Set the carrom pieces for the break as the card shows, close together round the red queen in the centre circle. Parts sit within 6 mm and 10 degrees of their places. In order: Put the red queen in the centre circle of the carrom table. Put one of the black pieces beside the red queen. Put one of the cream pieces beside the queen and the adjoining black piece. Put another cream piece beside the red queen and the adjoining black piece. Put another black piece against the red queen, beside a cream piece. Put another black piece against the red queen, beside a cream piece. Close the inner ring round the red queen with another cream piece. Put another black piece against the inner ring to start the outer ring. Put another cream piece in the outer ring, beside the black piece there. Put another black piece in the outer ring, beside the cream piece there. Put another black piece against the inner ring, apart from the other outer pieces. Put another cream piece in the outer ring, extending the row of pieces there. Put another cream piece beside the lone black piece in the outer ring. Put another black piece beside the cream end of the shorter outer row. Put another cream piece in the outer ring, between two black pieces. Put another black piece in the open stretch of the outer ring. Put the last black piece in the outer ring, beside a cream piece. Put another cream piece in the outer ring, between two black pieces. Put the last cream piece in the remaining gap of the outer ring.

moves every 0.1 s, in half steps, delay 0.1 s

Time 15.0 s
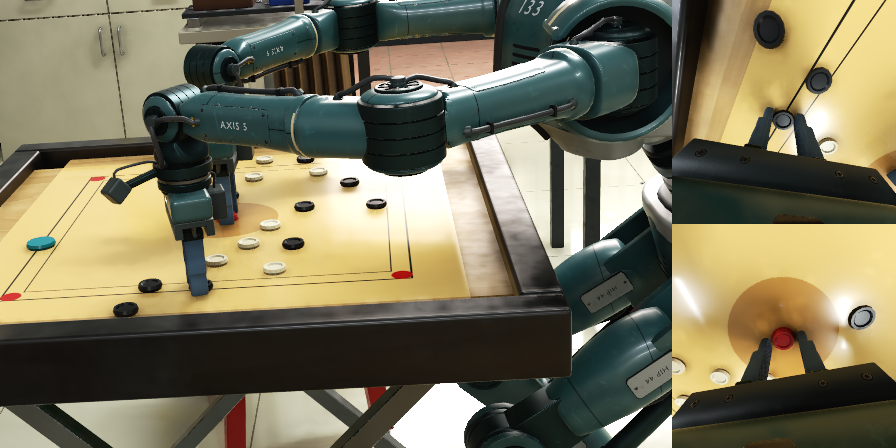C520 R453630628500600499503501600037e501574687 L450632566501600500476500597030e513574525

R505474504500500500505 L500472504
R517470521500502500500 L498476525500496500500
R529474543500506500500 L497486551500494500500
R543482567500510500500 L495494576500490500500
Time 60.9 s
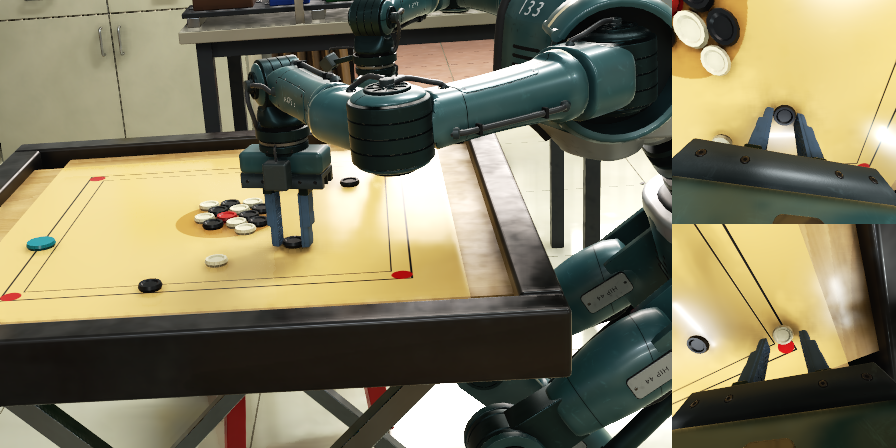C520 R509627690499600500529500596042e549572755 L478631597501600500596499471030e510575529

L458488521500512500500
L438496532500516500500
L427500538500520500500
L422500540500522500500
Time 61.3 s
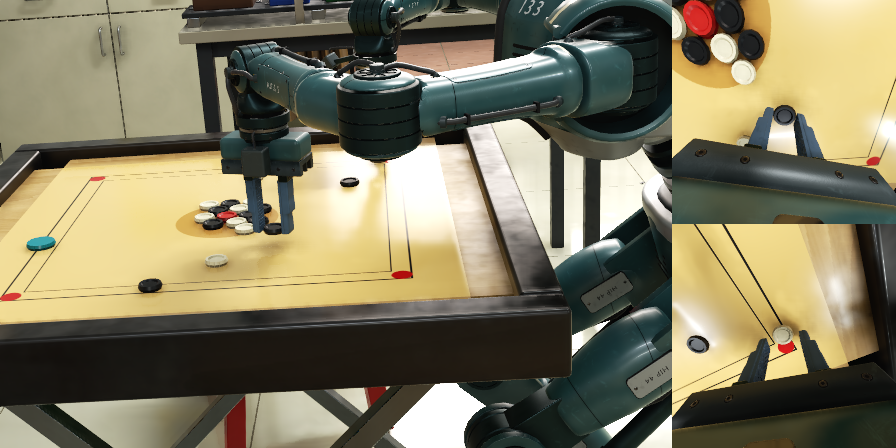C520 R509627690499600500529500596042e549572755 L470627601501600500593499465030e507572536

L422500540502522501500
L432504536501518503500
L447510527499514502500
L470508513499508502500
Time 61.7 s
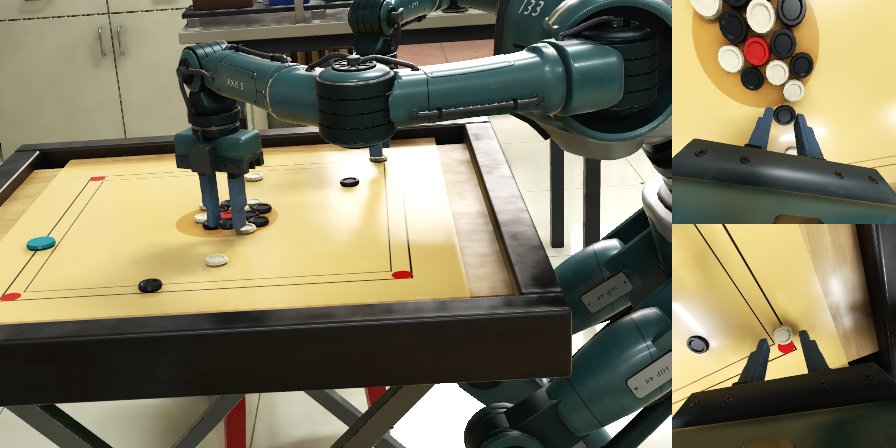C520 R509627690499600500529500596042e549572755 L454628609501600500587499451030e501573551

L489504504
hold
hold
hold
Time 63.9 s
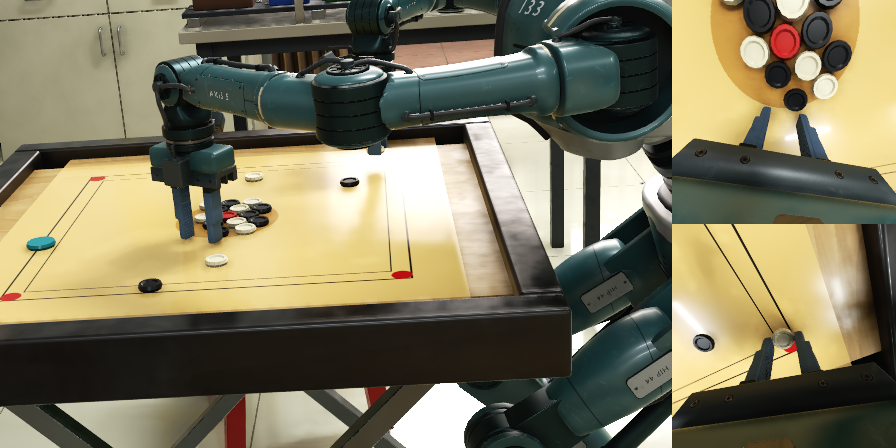C520 R508626687499600500527500596030e545572753 L445632609501600500585500448037e500575559

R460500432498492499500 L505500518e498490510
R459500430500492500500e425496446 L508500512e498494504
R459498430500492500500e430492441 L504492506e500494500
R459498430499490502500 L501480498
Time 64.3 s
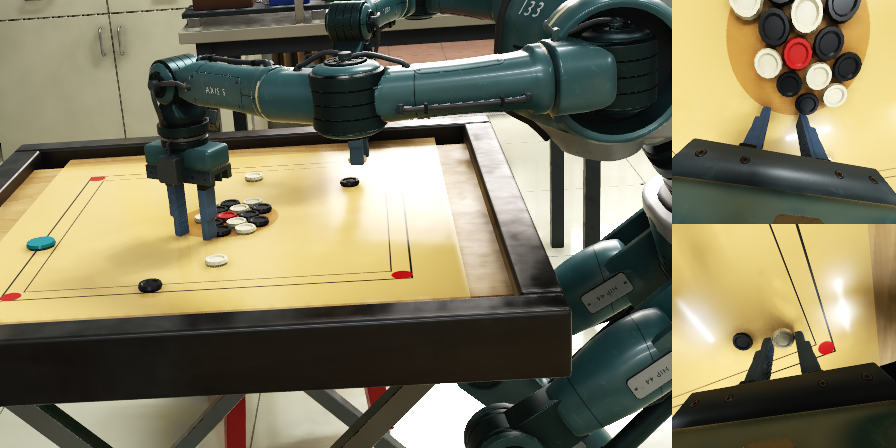C520 R500626674500600499522501598030e530572743 L444632613500600500585500448037e499574562

R459500430499490502500 L496472483500502500505
R458500432500492500500 L491472461500506500500
R458500432500492500500 L484478436500510500500
R459500430499492502500 L481484418500514500500
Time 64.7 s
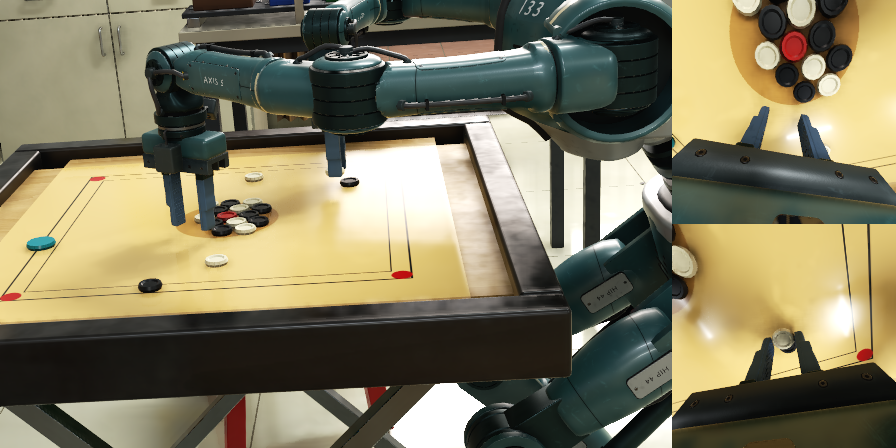C520 R491626658500600500516500599030e517572730 L443627609500600500584500446042e500572560

R459500430499492502500 L480490406500516500500
R459500430499490502500 L477496403500518500500
R459500430500490500500 L477504403500518500500e509498458
R458500432500492500500 L479512404500516500500e513498460
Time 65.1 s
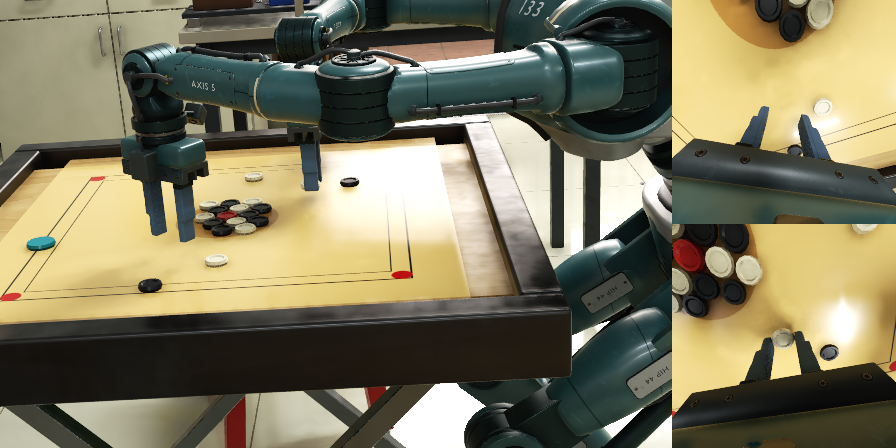C520 R482626643500600500509500600030e508572715 L439624590500600500577500437042e502572549

R463504438499494502500 L481518413500514500500
R470510448499494502500 L484522426500512500500
R480508465 L488516451500508500500
R491504485 L494508478
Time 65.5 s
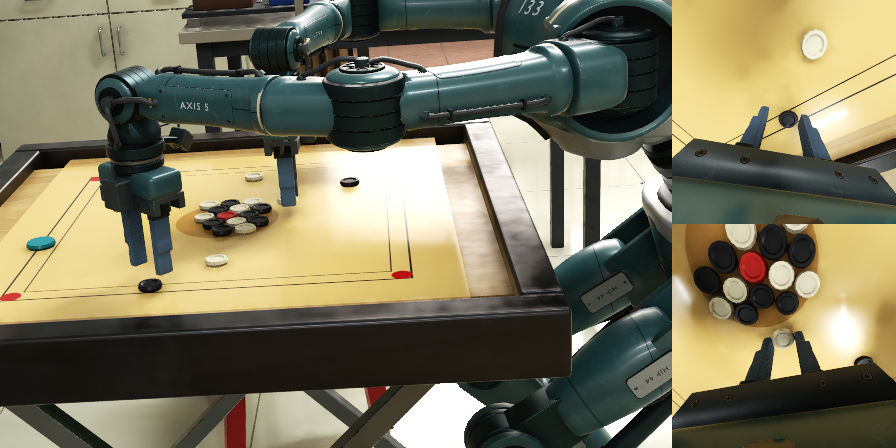C520 R474626630500600500504500600030e503572700 L435628572500600500570500429042e504573542

hold
R499500502
R500500500500498500500
hold
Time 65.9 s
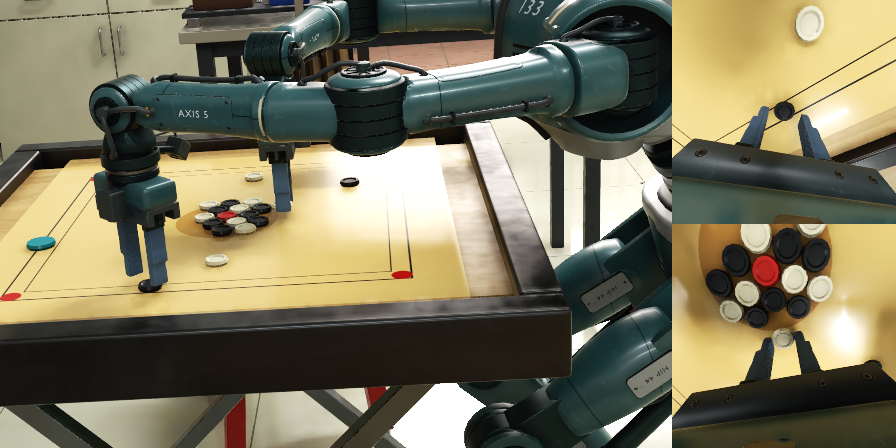C520 R473627628500600500503500600030e503573698 L434629569500600500569500428042e504573542

R500500500
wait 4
R496510500 L499508502
R491518500 L499518502500502500493
R491516500 L500518500
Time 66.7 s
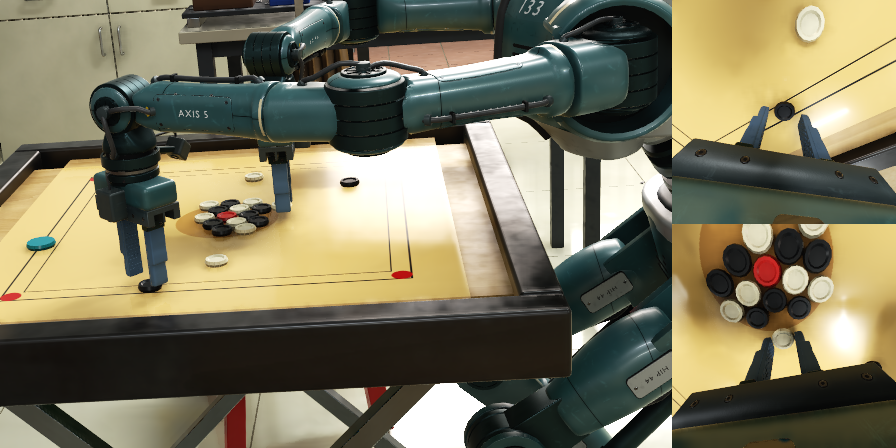C520 R473628628500600500502500600030e503573698 L434629569500600500569500428042e504573542

R493508501 L500510500
R496504500 L500504500
hold
hold
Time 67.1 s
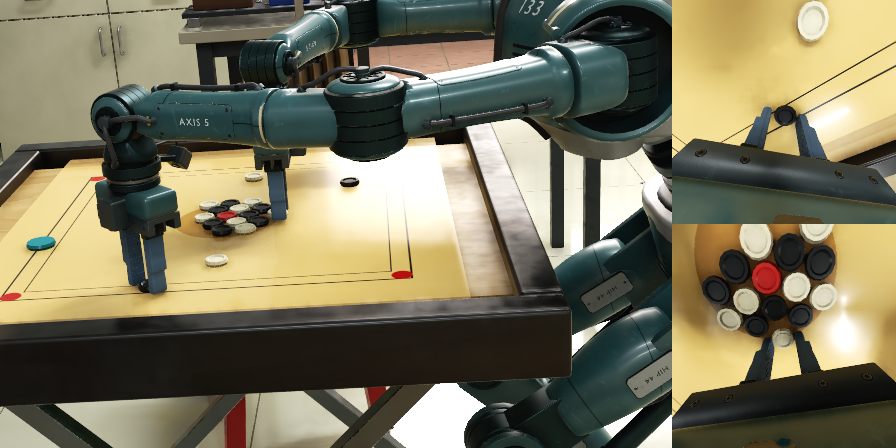C520 R471630628500600500503500600030e502574697 L434632569500600500568500427035e504575542

R500500500500500500507 L500498500500498500494
hold
L500500500
hold
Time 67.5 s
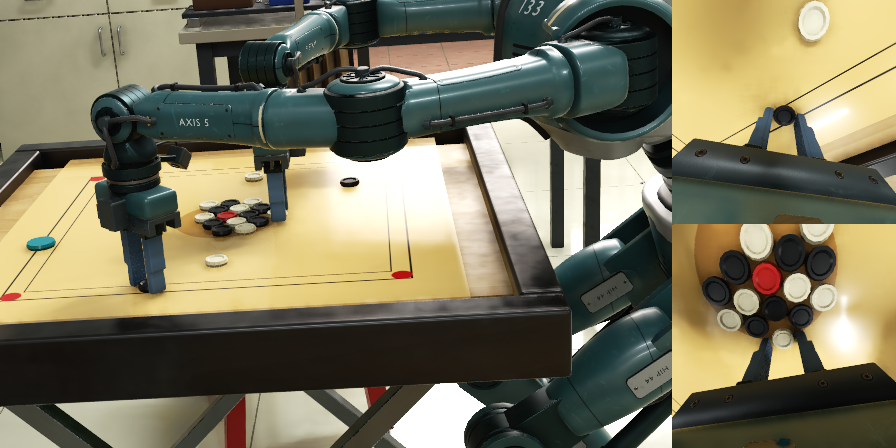C520 R471630628500600500503500600037e502574697 L434632569500600500569500428030e504575542

R504500500 L500498500
R521500496 L500486500
R537500490 L501474503500502500500
R533500475 L503476514
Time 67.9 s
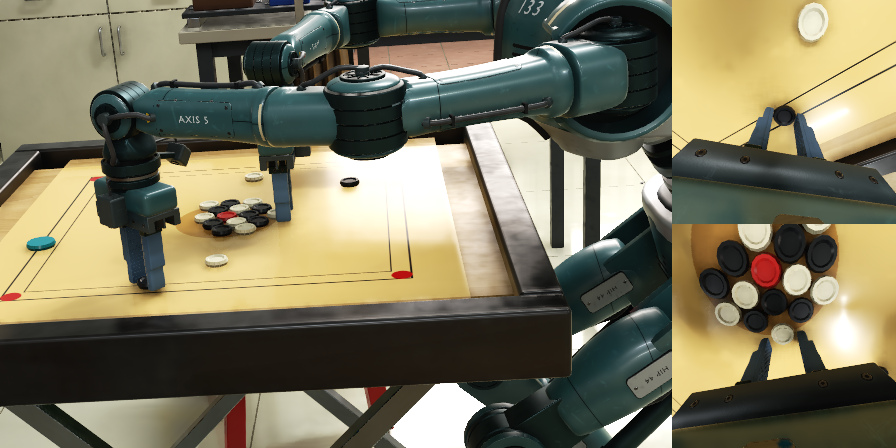C520 R474630628500600500502500600037e503574698 L434630569500600500569500428030e504574542

R519500462 L502488529500504500500
R498500471 L504496545500508500500
R482500490 L505498554500508500500
R482500501 L504500561500508500500
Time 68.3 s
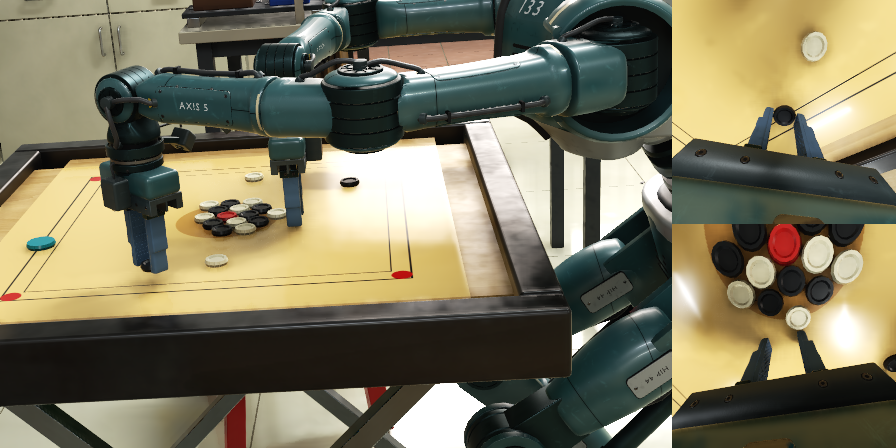C520 R476630622500600500503500600037e502574693 L435627576500600500566500425030e503573544

R488498502 L504500561500508500500
R498486499 L505500559500508500500
R506472502499500502505 L505500559500508500500e491494535
R515470522 L505500559500510500500e490494539
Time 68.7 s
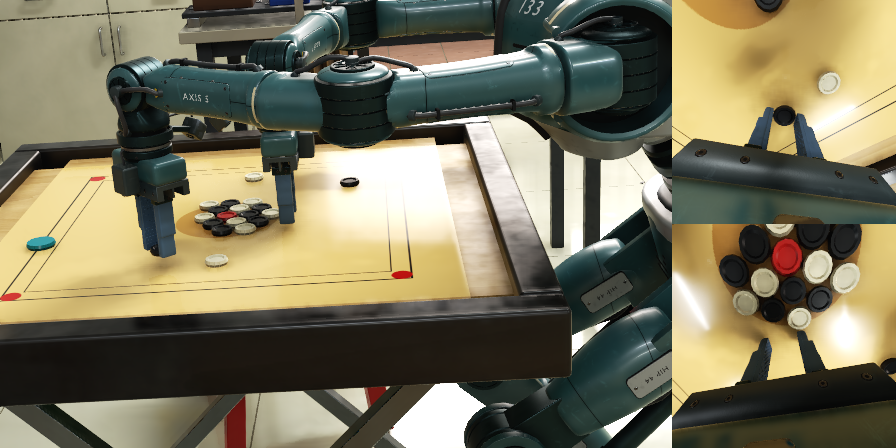C520 R475628622500600500502500600039e502574693 L436627589500600500561500421030e501573551

R525476543500500504500 L504498561500510500500e492496543
R536482563500500509500 L505500559500508500500e492500543
R541484577500500511500 L505500559500508500500e494500543
R544490584500500511500 L505500559500508500500e497498547
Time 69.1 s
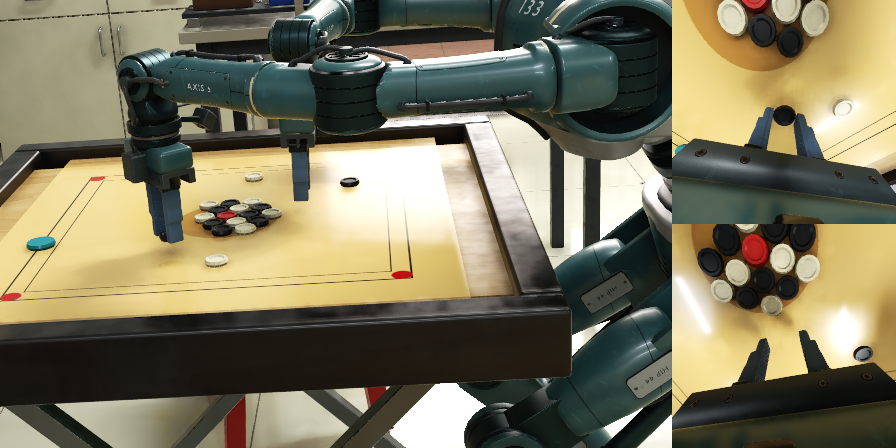C520 R481623632495600500502501600042e504571703 L437627602500600500556500417030e500572560

R546498585500500509500 L504500561500508500500
R547508583500500509500 L505500559500508500500
R546516581500500509500 L505502559500508500500
R540520570500500509500 L505506550500508500500
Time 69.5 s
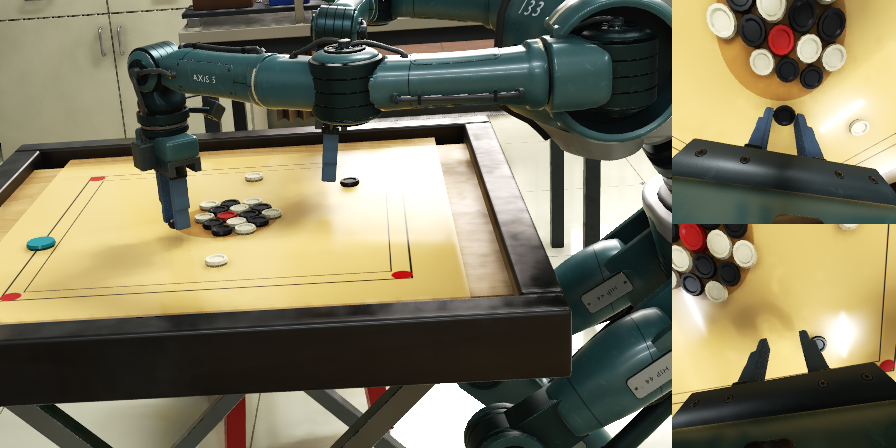C520 R490623650486599499502501600042e512570723 L438628615501600500551499414030e499572571

R531520555501500507500e540502552 L503510538500506500500
R517512531 L502508520
hold
hold
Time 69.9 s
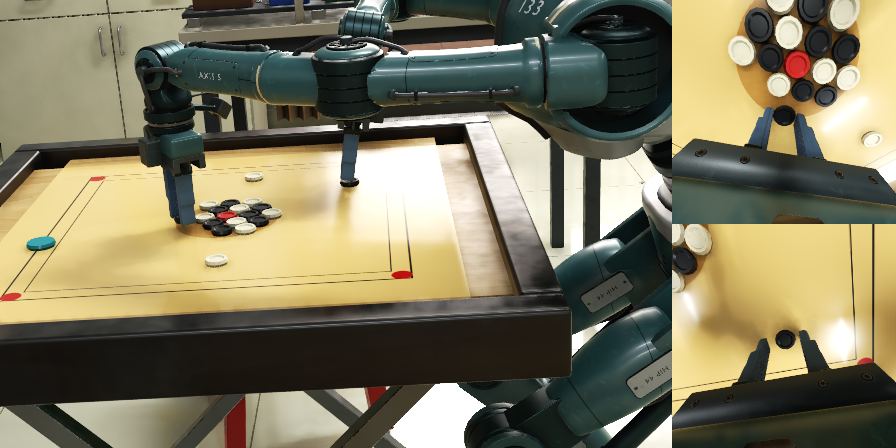C520 R496627660482598499502501600042e520571734 L439629622501600500548499412030e500573579

hold
R500510500 L504508502
R500520500500500500493 L509516504
R500518500 L509516504
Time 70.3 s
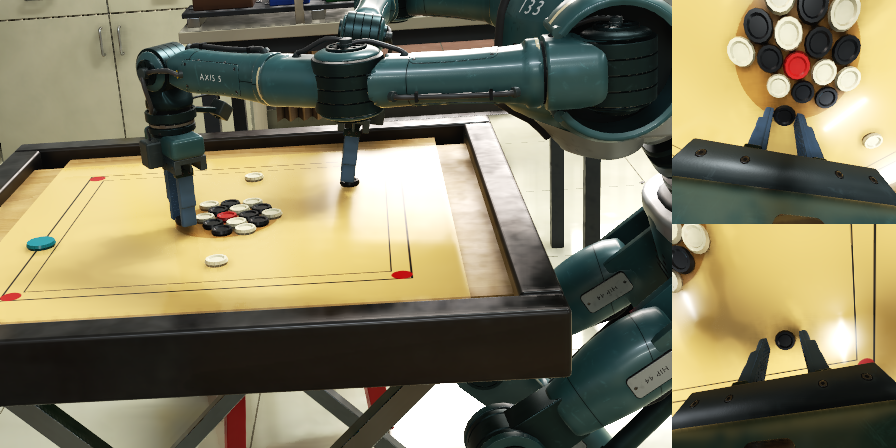C520 R496628660482598500502501600041e520571734 L439630622501600500548499412030e500573579

R500510500 L507510503
hold
hold
L500500500
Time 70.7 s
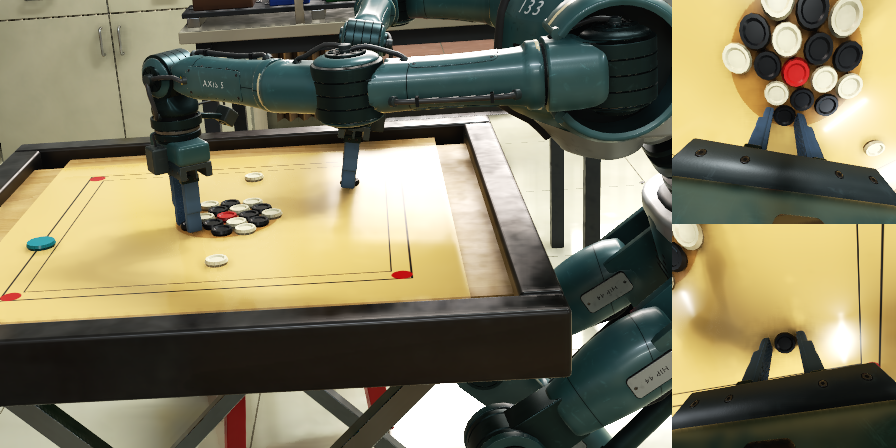C520 R495630660482598500502501600035e520573734 L440632622501600500548499412030e500575577

R500500500500500500494 L500500500500500500507
hold
hold
hold
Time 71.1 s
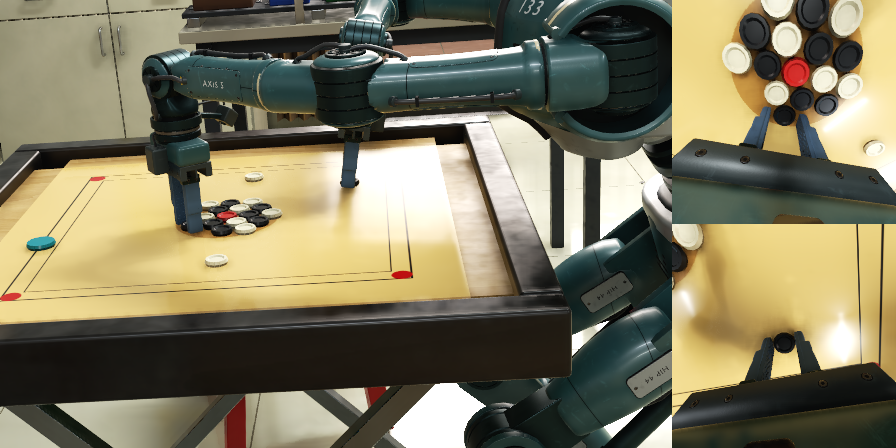C520 R495630660482598500502501600030e520573734 L440632622501600500548499412037e500575577

R500492500 L500492500
R500478500 L498478499
R486472496 L500472491500498500505
R464480487 L508478477500496500500
R440492476 L514484458500492500500
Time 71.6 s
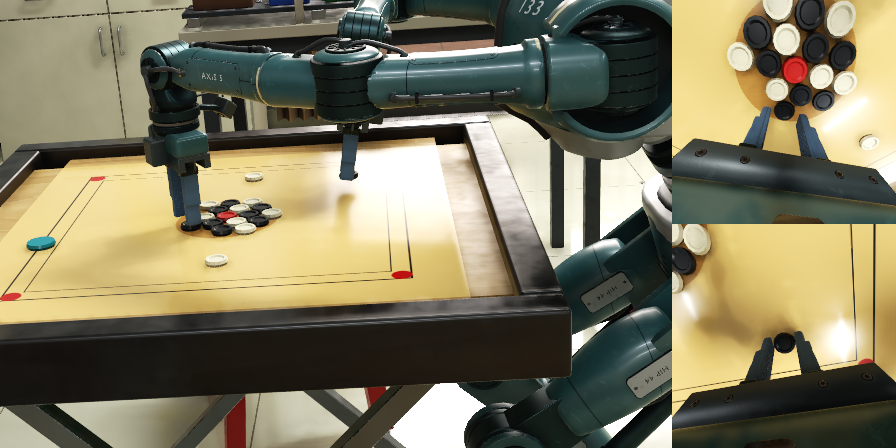C520 R495626660482598500502501600030e520571734 L440628622500600500548500412038e500573576

R422498468 L520482443500488500500
R413500464 L523484436500486500500e506488415
R409500463 L523492436500486500500e508492421
R407500462 L523500436501488498500e512496427
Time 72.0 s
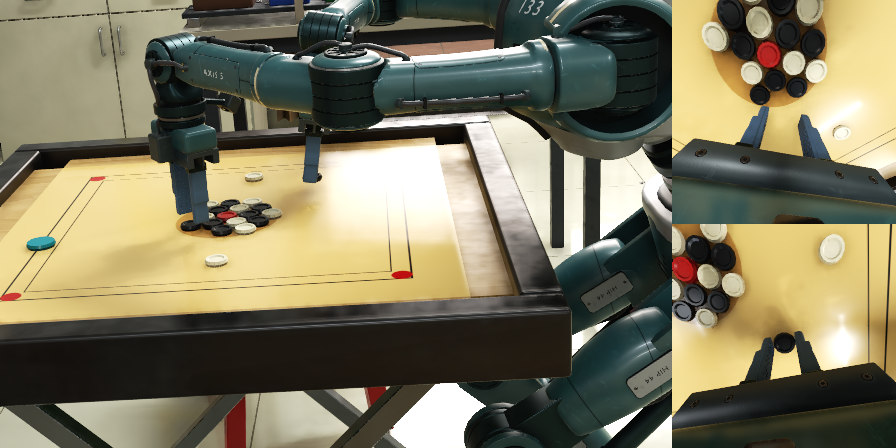C520 R479625654483599500502501600030e514571725 L444625611500600500555500416042e500571560

R407500462 L523502436501488498500
R408500465 L524506434500486500500
R408498465 L523516436500486500500
R407500462 L521520442501488498500
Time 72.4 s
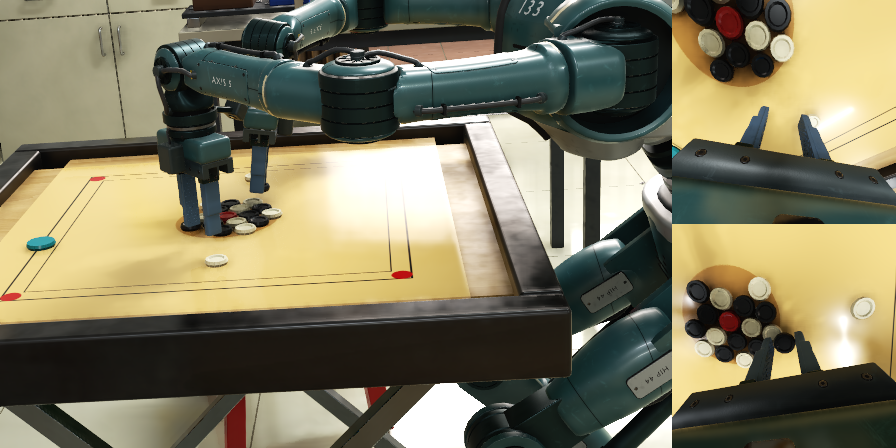C520 R460625646483599500502501600030e507571712 L449625597500600500563500422042e503571544

R407500462 L517518451501490498500
R416504468 L512512468
R431508472 L506506487498498499500
R453510482 L501502498
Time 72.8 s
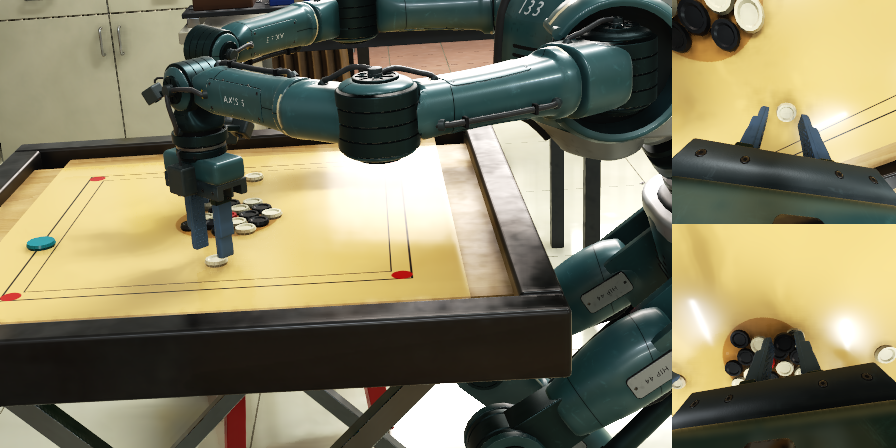C520 R441625638483599499502501600030e502572693 L453628587500600501568500427042e507573534

hold
R494502499
hold
hold
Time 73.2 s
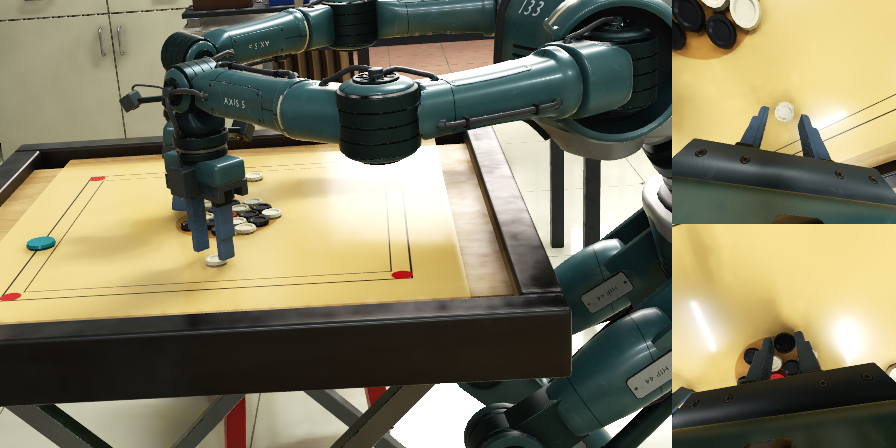C520 R435626636483598499502501600030e501573686 L453629586501600500569499427042e507573534

R506510501 L500510500
R511518500 L500518500500500500493
R509518500 L500516500
R507510499 L500510500
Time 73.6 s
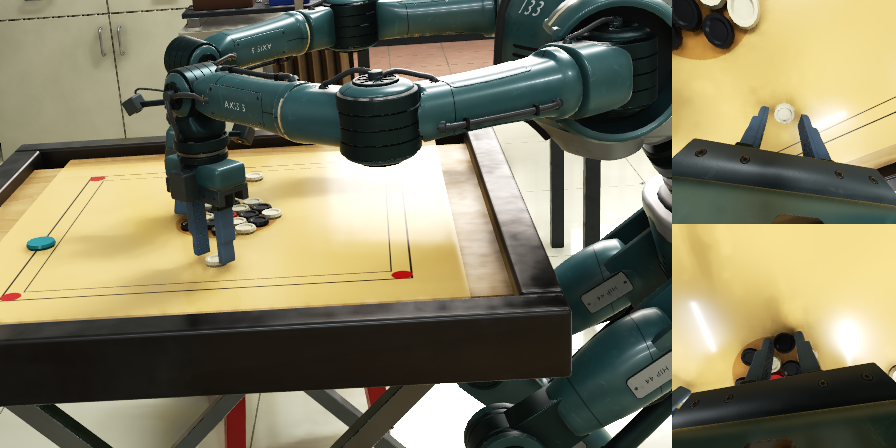C520 R436628636482598499502501600030e501574687 L453631586501600500569499427039e507574535

hold
hold
hold
R500500500500500500507 L500500500500500500494
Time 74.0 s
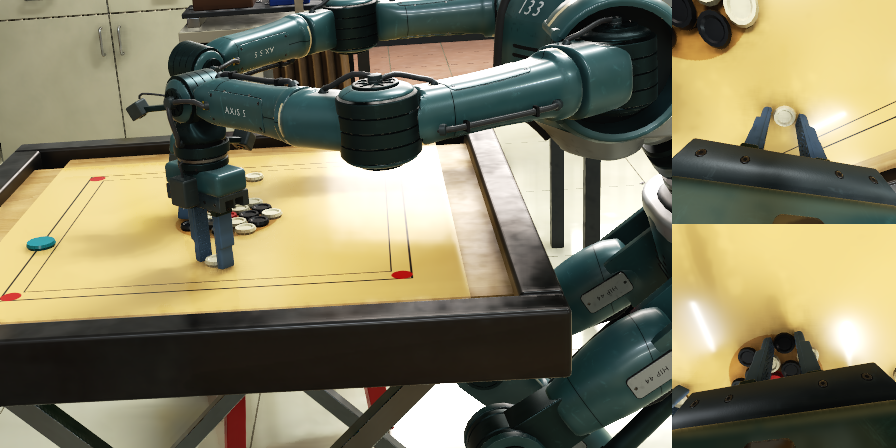C520 R437629636482598499502501600030e501574688 L453632586501600500569499427035e507575535

hold
hold
hold
R488500502
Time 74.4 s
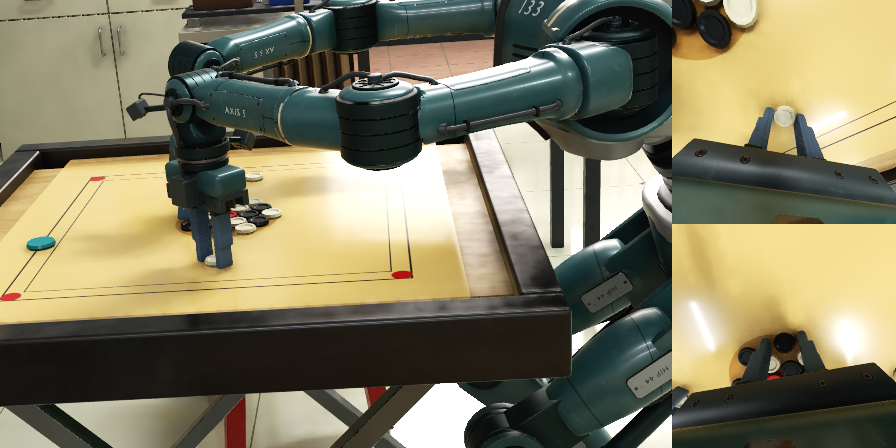C520 R437629636482598499502501600037e501574688 L453632586501600500569499427030e507575535

R465500505
R461500516
R475500533
R494500534
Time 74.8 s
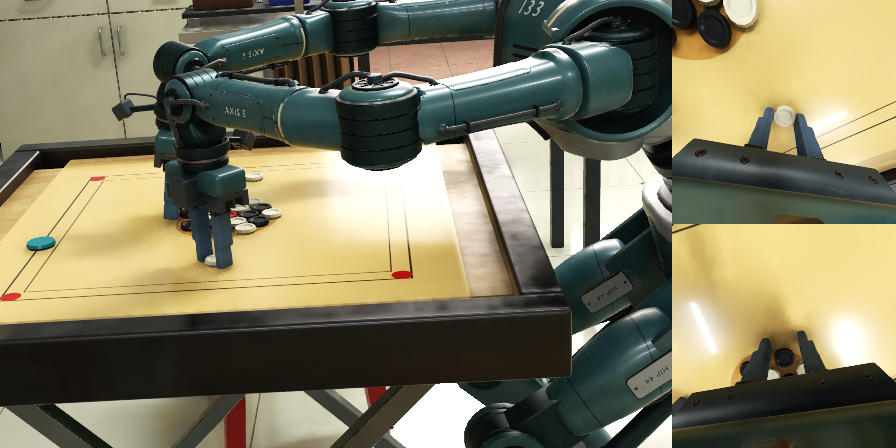C520 R431629638483598499502501600037e501575683 L453632586501600500569499427030e507575535

R514500519
R520500504 L500492500
R517500501 L500478500
R508492501 L498472506500498500500
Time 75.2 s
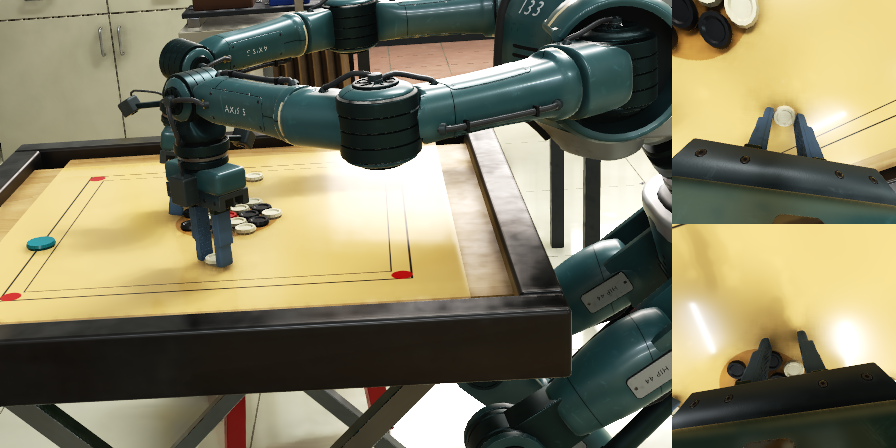C520 R433629642482598499502501600037e501574689 L453631586501600500569499427030e507575535

R498478499 L493482517500494500500
R500470509500500500505 L487492529500492500500
R515474526500500504500 L483498539500488500500
R533480549501502507500 L481498544500486500500e484494543
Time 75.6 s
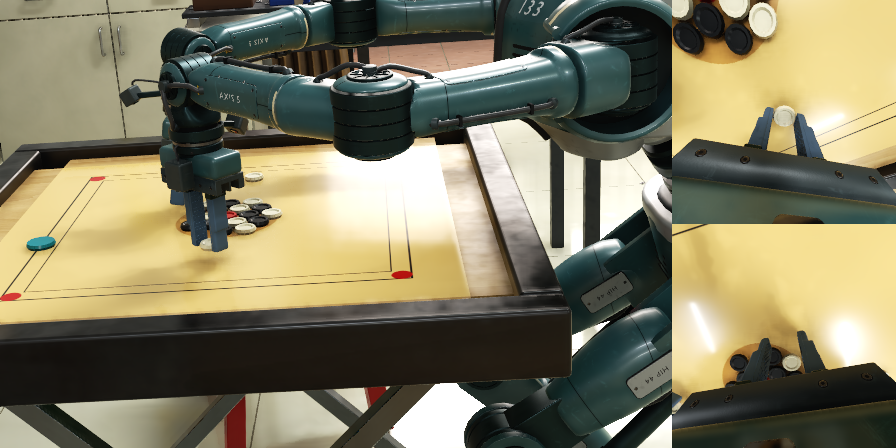C520 R434625643482598499502501600041e502573691 L451627591501600500572499430030e506573538

R546482564500500509500 L480500546500486500500e485492546
R551486572500500511500 L481500544499488502500
R552492575500500511500 L481500544499488502500
R553504573500500509500 L480500546500486500500
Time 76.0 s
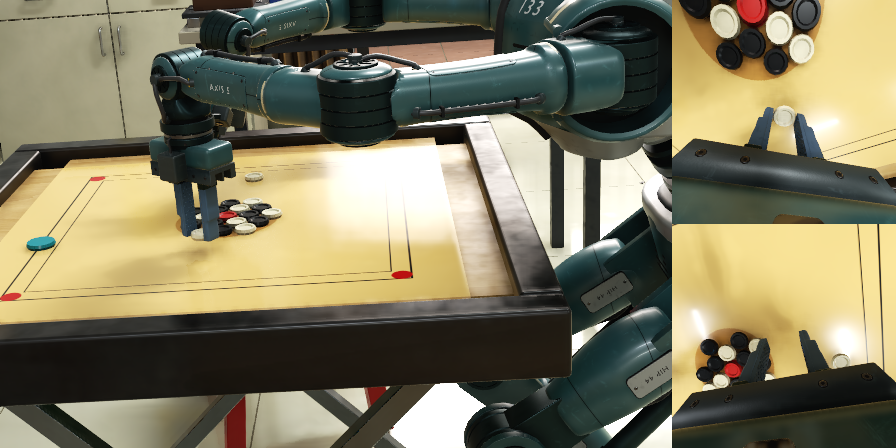C520 R444622657474597500503501600042e506570711 L447627600500600499578499438030e502572548

R553514573500500509500 L480502546502486501500
R549520567500500509500 L482504540502488501500
R542520555500500509500 L486508533500490500500
R528514536 L490508524500494500500
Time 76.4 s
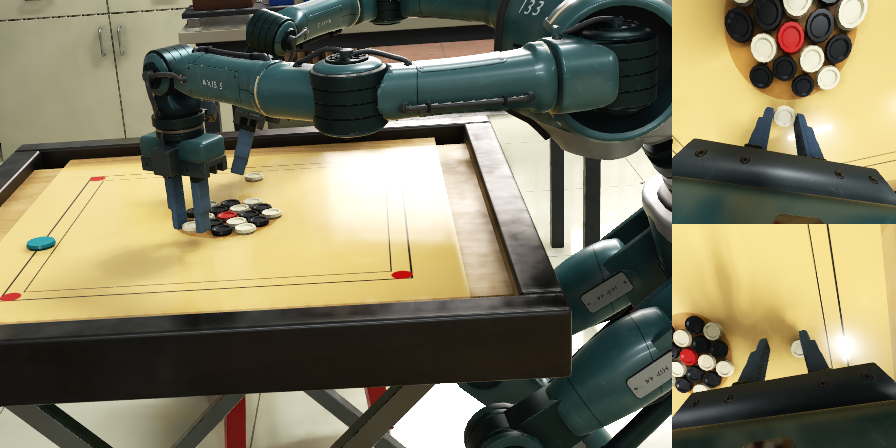C520 R454624672467594500502501600042e517571730 L443628609501600500584499446030e500573559

R513508516
hold
L500500500499500502500
L500500500
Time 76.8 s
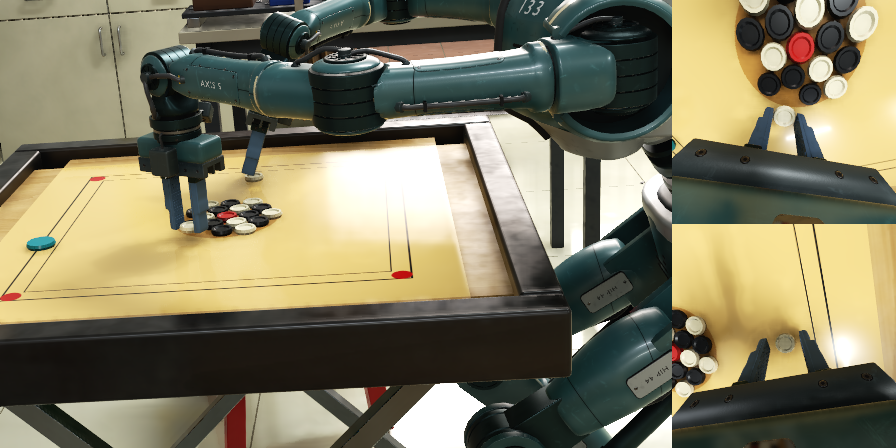C520 R457626675465594500503501600042e521572735 L442629612501600500585500447030e499573563

hold
R498504499 L502504501
R498514499 L504514506
R500518500500500500493 L505518509
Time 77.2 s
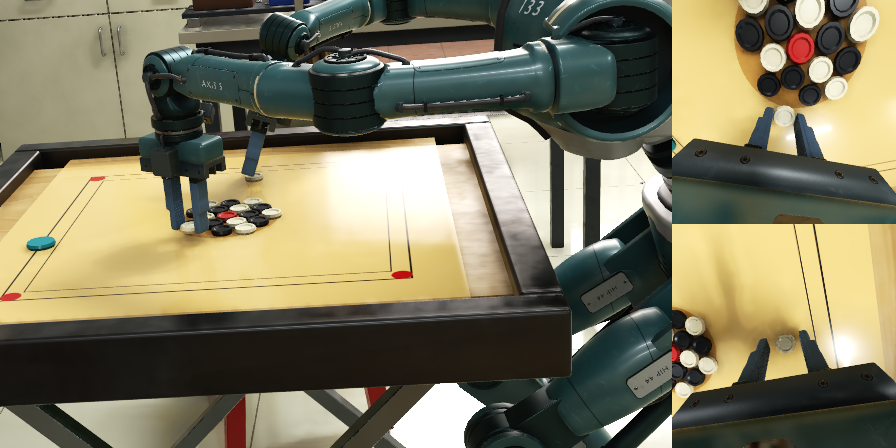C520 R456627675466594500503501600042e521572735 L442629612500600500585500447030e499573563

R500514500 L505514509
R500506500
hold
L500500500
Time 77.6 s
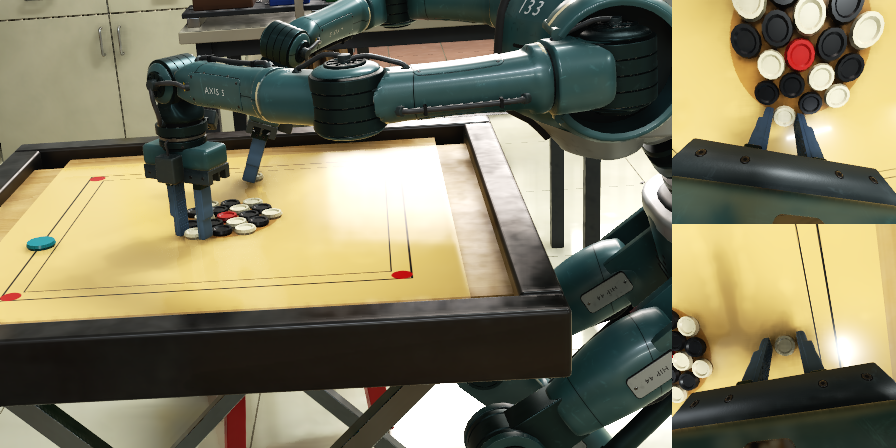C520 R456629675466594500503501600035e521574735 L443632613500600500585500447030e499575563

R500500500500500500494 L500500500500500500507
hold
hold
hold
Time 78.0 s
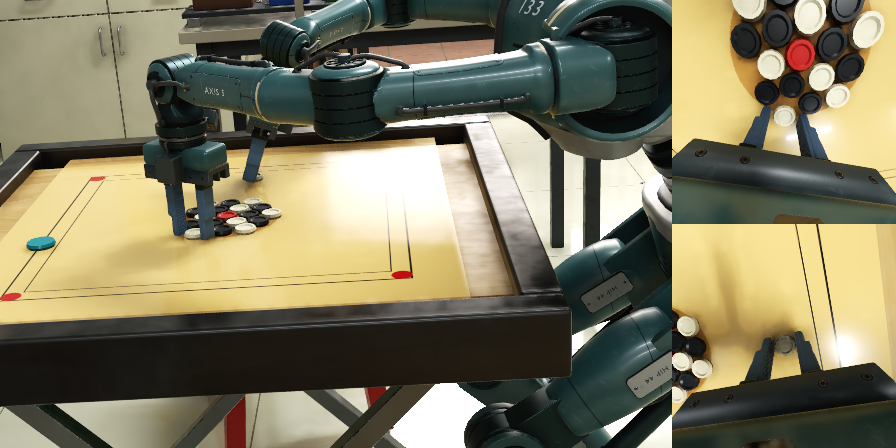C520 R457629675466594500503501600030e521574735 L443632613500600500585500447037e499575563

L493500491
L480500476
L465500474
L457500494
L468500512
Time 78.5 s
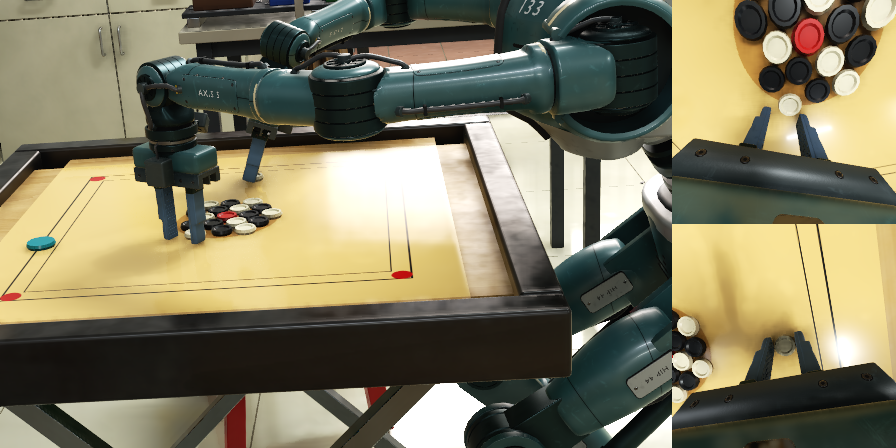C520 R457629675466594500503501600030e521574735 L439632609500600500585500447037e499575565

L491500520500500500500
R500492500 L505500518
R500478500 L507500514
R497472492 L504492506
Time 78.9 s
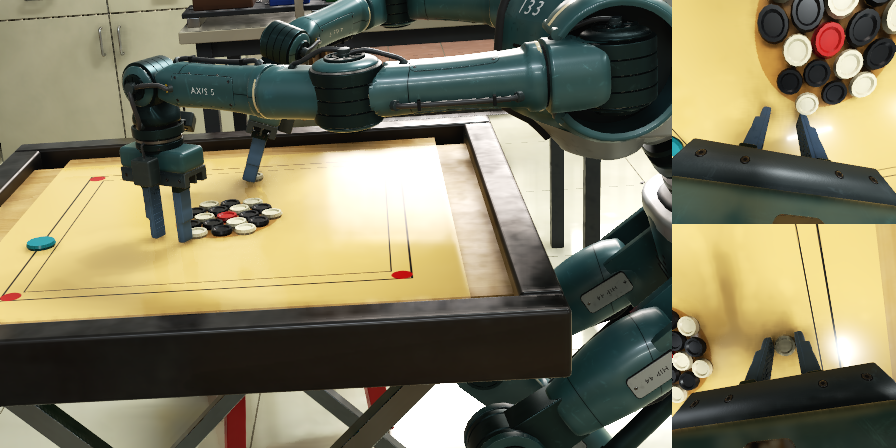C520 R456629675466594500503501600030e521573735 L436632613501600500585499447037e499575573

R489480480 L498478499
R479492467 L504470486
R473498456 L520474469e498484438
R472500449 L537478451500500500540e506482407
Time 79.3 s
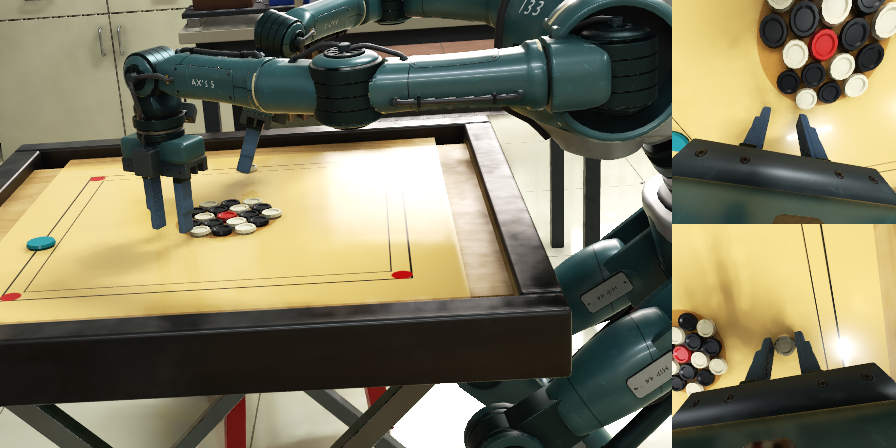C520 R454624671466594500503501600030e518572732 L436628612500600500585500447037e499573571

R470500448 L549478436500500500540
R470500448 L559478430501500498540
R470500448 L560474426501500498540
R470500448 L560472426501500498540
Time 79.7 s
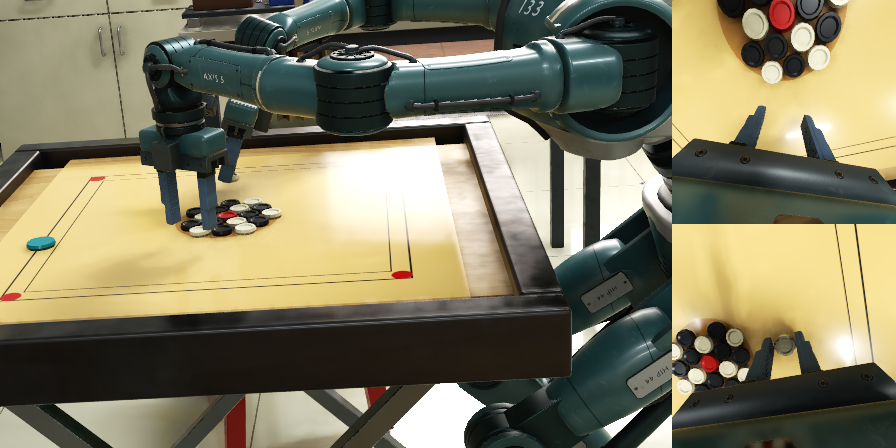C520 R448624660466594500503501600030e511572721 L446623600500600500585500447055e502570549

R470500448 L560474426499500497540
R470500448 L560474428499500497537
R470500448 L558474427
R470500448 L559472425e552488425
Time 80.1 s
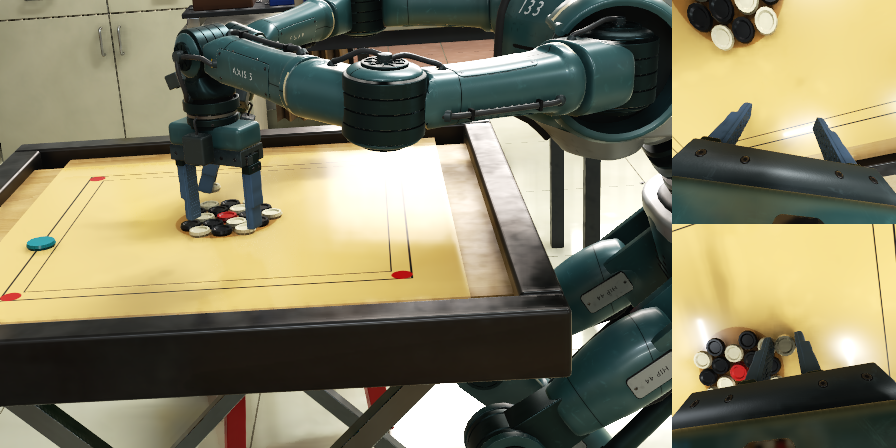C520 R441624647466594500503501600030e505572706 L461617582500600500585500447095e512569525

R470500448 L560472426e557484429
R470500448 L560472426
R470500448 L559474425
R472502453 L554476432
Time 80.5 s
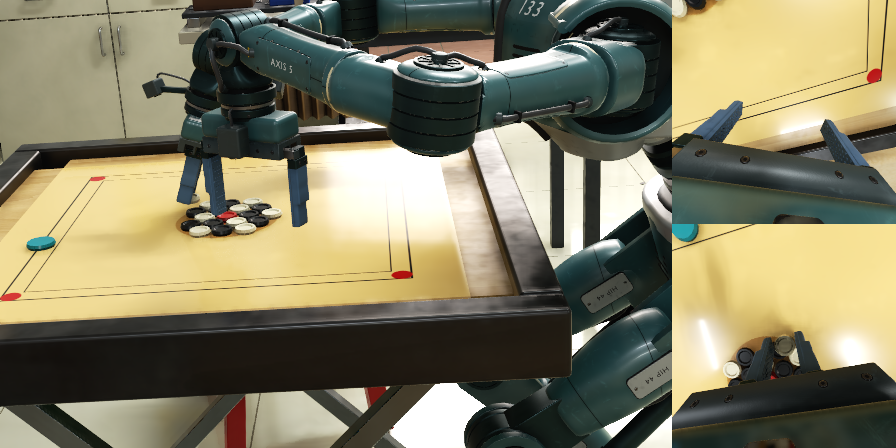C520 R435624638466594500503501600030e502573695 L472612569500600500585500447110e522567514

R477506462 L545480446500500500500
R485508474 L531486463
hold
R496502498
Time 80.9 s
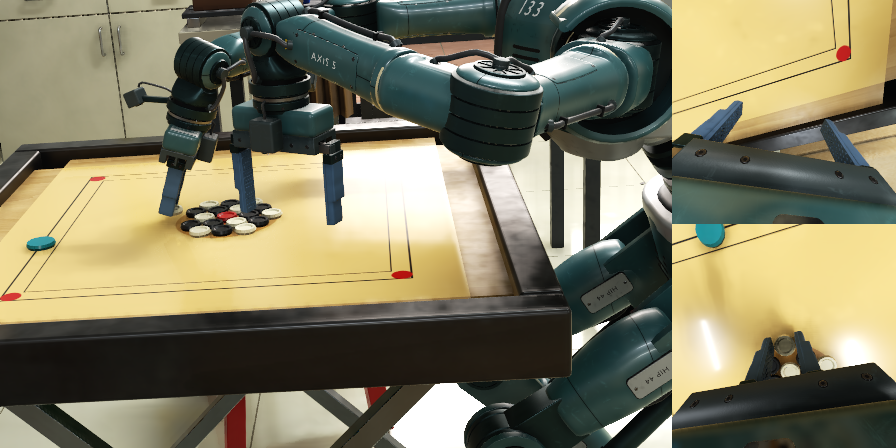C520 R431626629466594500503501600030e501573684 L481607557500600500585500447110e533567505

hold
R500500500
L501500498
hold
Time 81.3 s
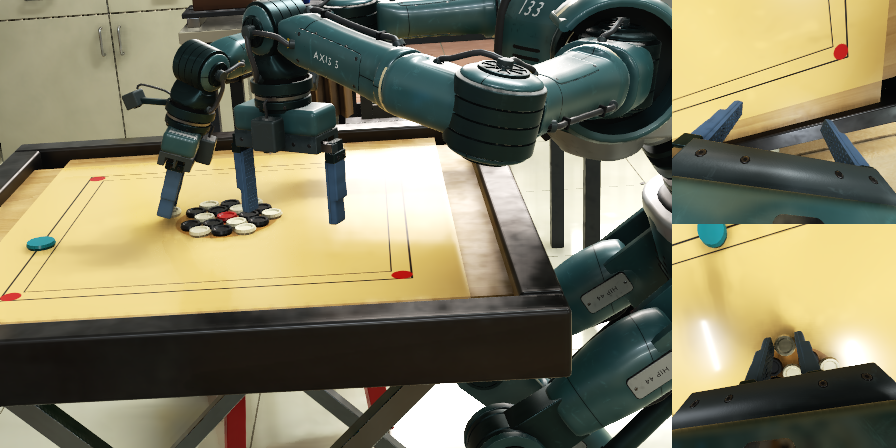C520 R430626629466594500503501600030e501574683 L481607556500600500585500447110e534567504

R504508500 L500500500
R509518500
R511518500
R509510500500500500507
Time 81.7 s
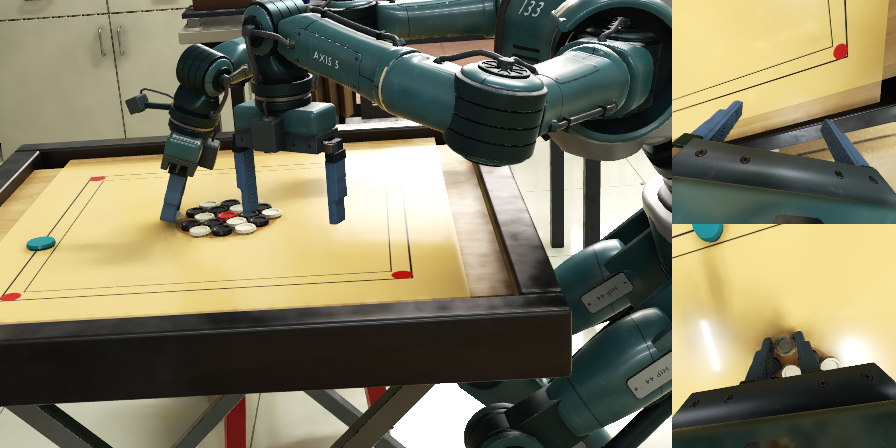C520 R432628629466594500503501600030e501574684 L481607556500600500585500447110e534567504

R504504500
hold
hold
R497500501
R481500503
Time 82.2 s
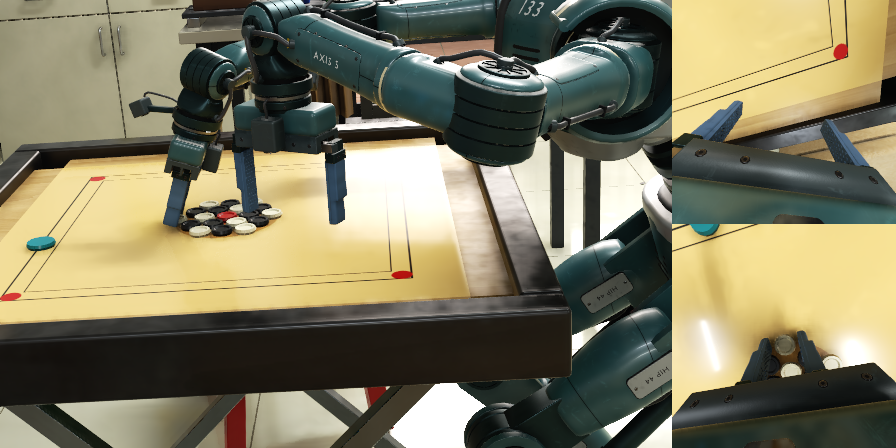C520 R432629629466594500503501600037e501575685 L481607556500600500585500447110e534567504

R466500509
R470500524
R484500537
R501500529
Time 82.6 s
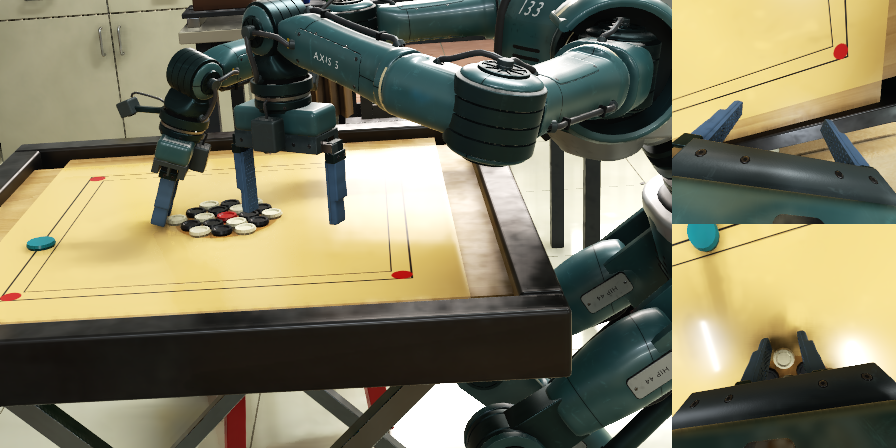C520 R427629631466594500503501600037e501575683 L481607556500600500585500447110e534567504

R515500511
R517498501
R513496499
R502486501
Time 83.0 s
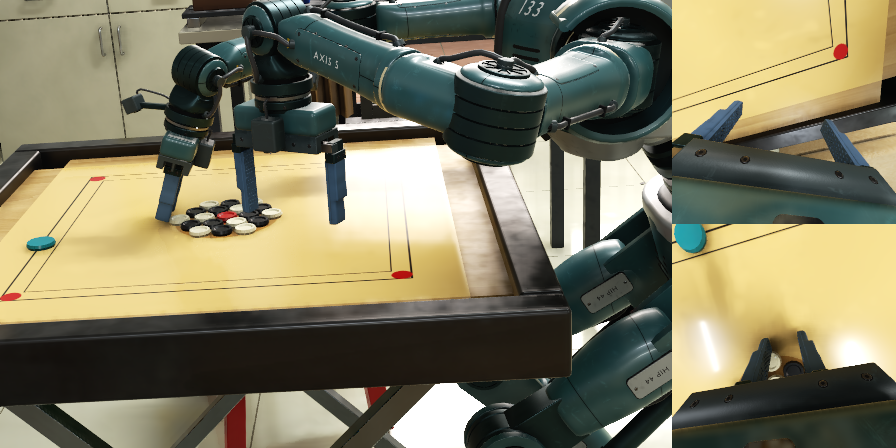C520 R429629635465594500503501600037e501575688 L481607556500600500585500447110e534567504

R497474503
R510472517499500497500
R528476536500500496540
R545480557500500491540
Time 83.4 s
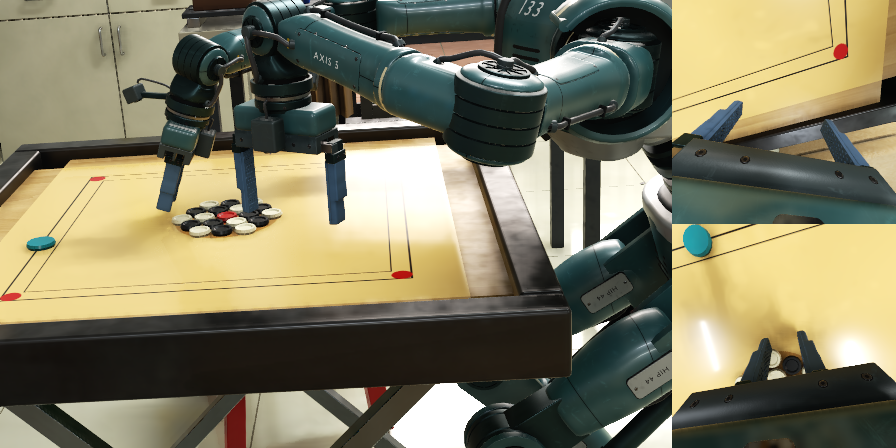C520 R430625636466594500503501600037e501573690 L481607556500600500585500447110e534567504

R557482569498500488540
R563482575499500487540
R563480575501500487540
R561478575501500487540
